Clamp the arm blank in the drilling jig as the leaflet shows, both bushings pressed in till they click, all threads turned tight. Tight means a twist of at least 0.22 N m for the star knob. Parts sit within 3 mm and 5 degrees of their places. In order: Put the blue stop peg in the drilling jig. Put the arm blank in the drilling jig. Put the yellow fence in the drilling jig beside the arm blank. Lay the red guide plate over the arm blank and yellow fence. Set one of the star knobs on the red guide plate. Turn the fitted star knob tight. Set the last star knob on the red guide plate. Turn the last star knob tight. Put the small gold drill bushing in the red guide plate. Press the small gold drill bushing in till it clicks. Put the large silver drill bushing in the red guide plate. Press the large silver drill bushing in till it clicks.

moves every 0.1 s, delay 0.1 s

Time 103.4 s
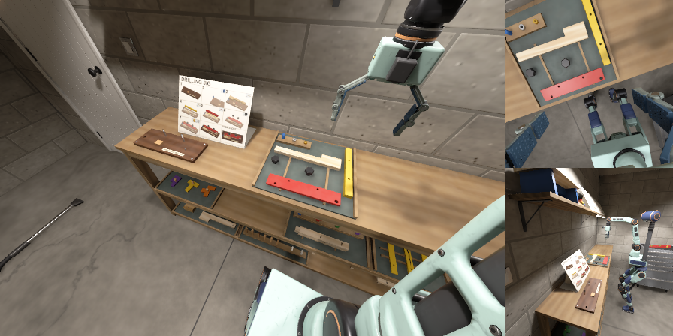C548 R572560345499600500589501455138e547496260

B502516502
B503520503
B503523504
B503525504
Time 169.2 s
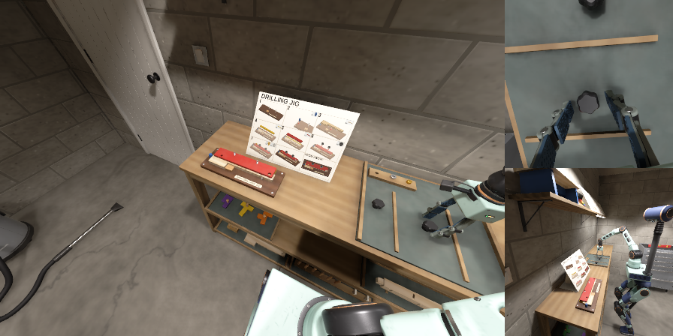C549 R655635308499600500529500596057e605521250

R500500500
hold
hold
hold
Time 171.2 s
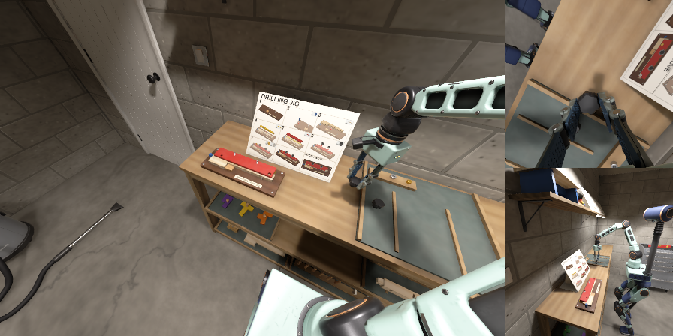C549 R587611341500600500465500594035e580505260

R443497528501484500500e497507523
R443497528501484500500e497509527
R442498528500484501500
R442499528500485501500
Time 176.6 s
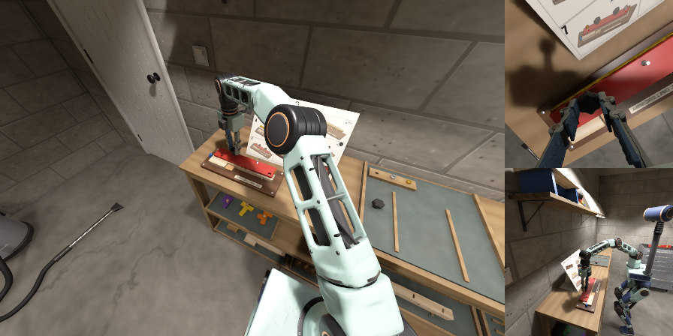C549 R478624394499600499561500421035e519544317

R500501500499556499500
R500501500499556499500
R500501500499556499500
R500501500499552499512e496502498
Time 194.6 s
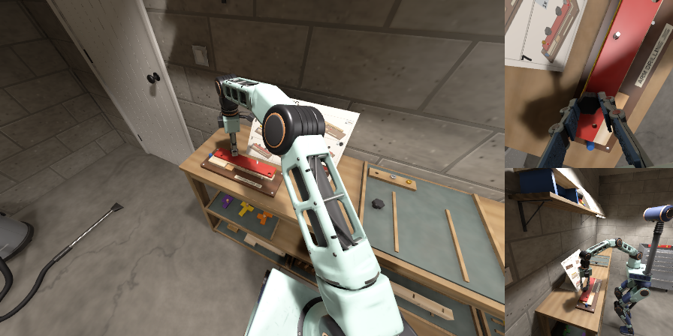C549 R478625394499600500506500400035e518543317

R499500500499554499513
R499500500499533500500
hold
hold
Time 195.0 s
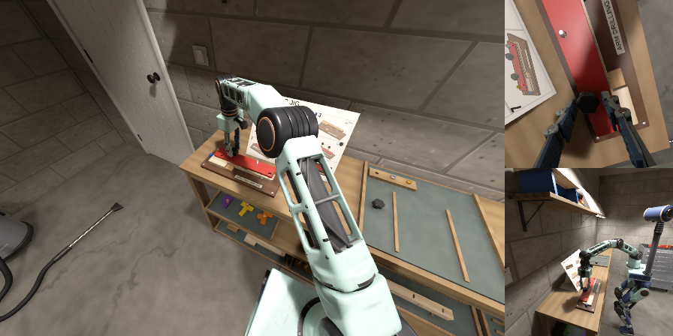C549 R478625394499600499445498416048e515543316

R501501500500496500500
R501501500500475500500
R501500500500453500500
R500500500500444500500
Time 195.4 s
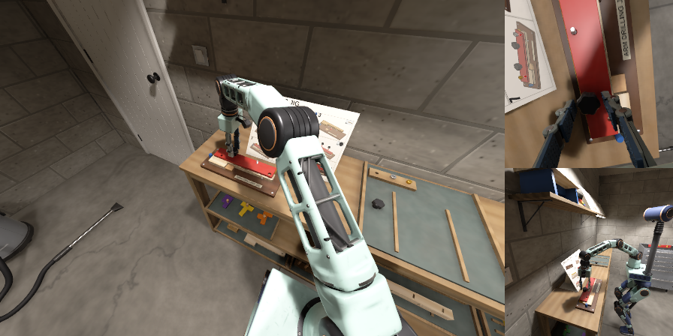C549 R478626394499600499469498405048e515544316

R500500500500442500500
R500500500500441501500
R500500500500441501500e510502504
R500500500500442500500
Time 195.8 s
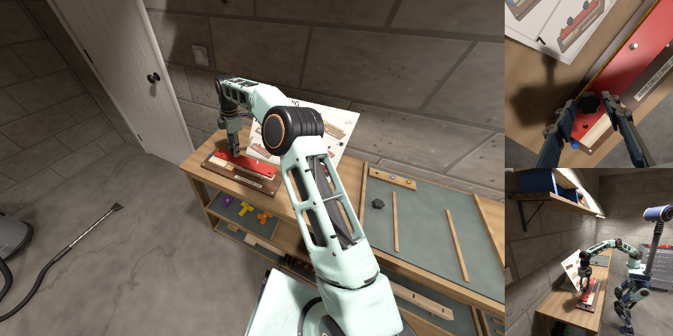C549 R478625394500600499554499416048e518544317

R500500500500442500500
R499500500500441500500
R500500500500442500500
R500500500500442500500
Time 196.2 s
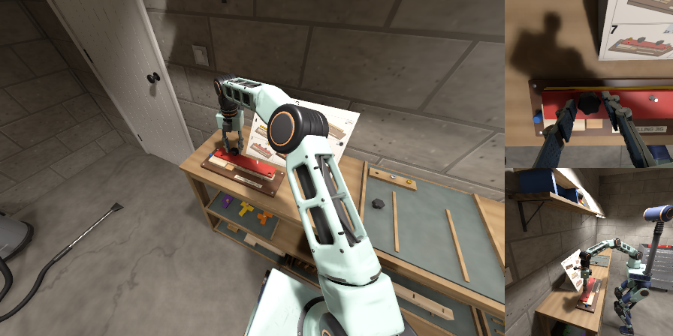C549 R478625394500600500599500489048e521545318

R500500500499442500500
R500500500499442500500e507507505
R500500500500441500500
R501500500500442501500
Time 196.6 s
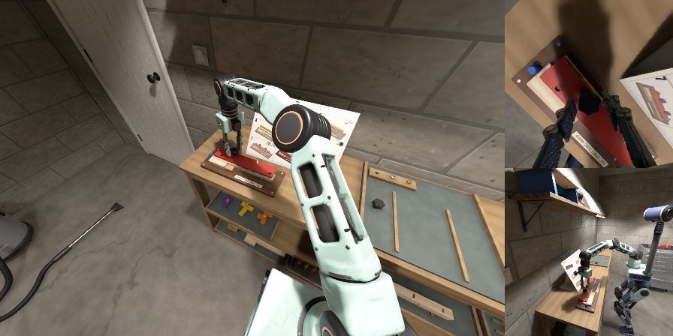C549 R478625394500600499571500571048e524547320

R500500500500443500500
R500500500500443500500
R499500500500442500500
R500500500500442500500
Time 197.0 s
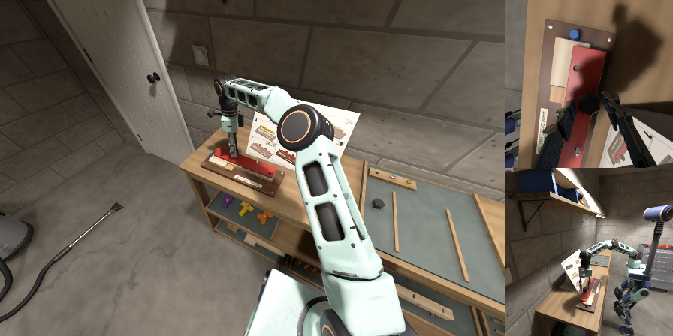C549 R478625394499600500491500600048e526548321

R500500500500442500500e507508505
R500500500500441500500
R501501500500441500500
R500500500500442500500
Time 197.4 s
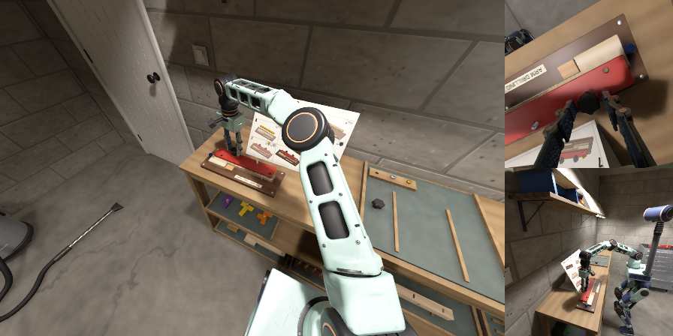C549 R478625394499600500417500555048e529551322

R499500500500446500478
R500500500500467500500
R500500500500489500500
hold
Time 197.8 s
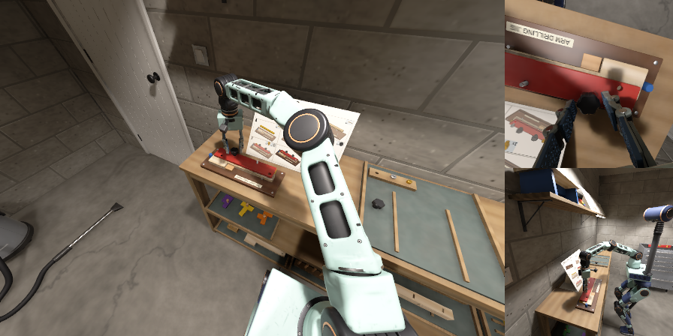C549 R478625394499600499400499495048e530552323

hold
hold
hold
hold
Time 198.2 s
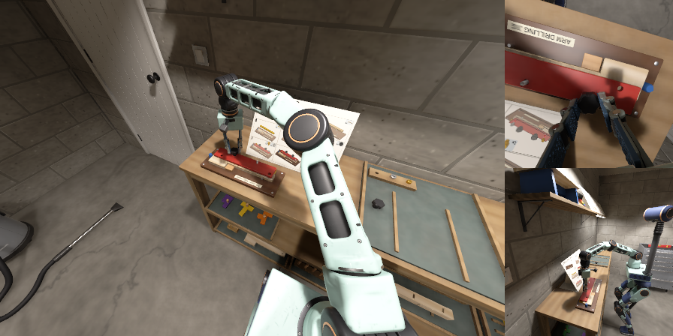C549 R478625394499600499400499495035e530552323

hold
hold
R499500500500523500500
R499500500500545500500
R499500500500553500500
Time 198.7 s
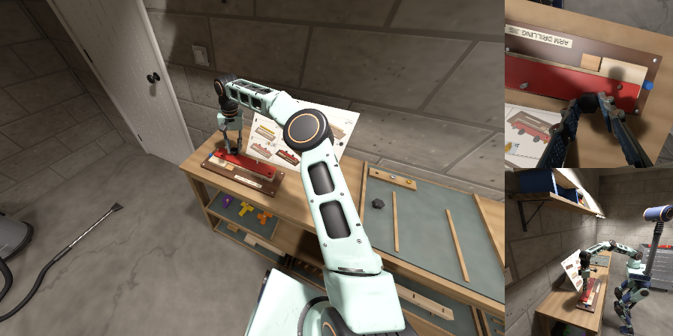C549 R478625394499600499400500509034e529552323

R499500500500554500500
R499500500500554500500e498497498
R499500500500554500500
R499500500500554500500
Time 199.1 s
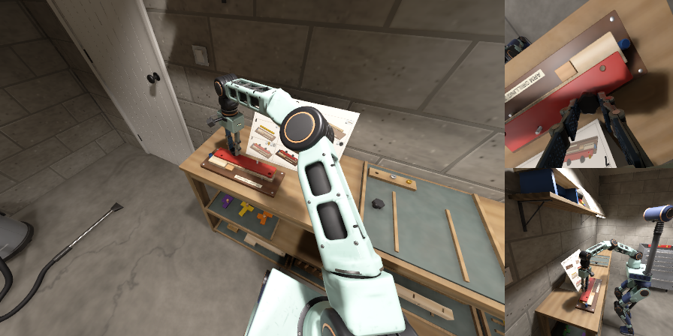C549 R478625394499600499438500578034e528550322

R499500500500554500500
R499500500500553500500
R499500500500553500500
R499500500500554500500
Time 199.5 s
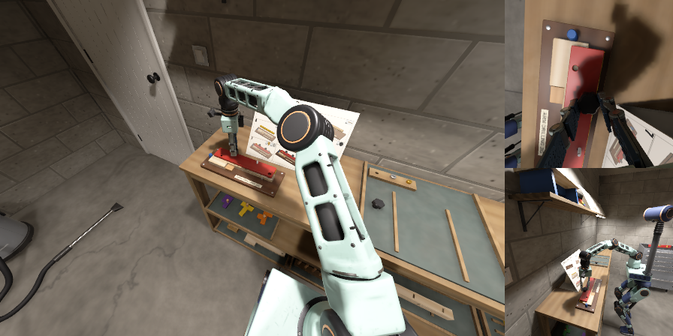C549 R478625394499600499515501599034e526548321

R499500500500554499500e495499498
R499500500500554499500
R500500500500553500500
R500500500500553500500
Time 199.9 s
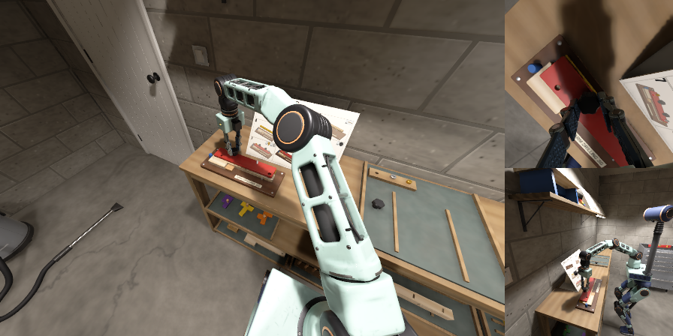C549 R478626394500600499583501556034e524547320

R500500500500553499500
R499500500500554499500
R500500500500553499500
R500500500500553499500
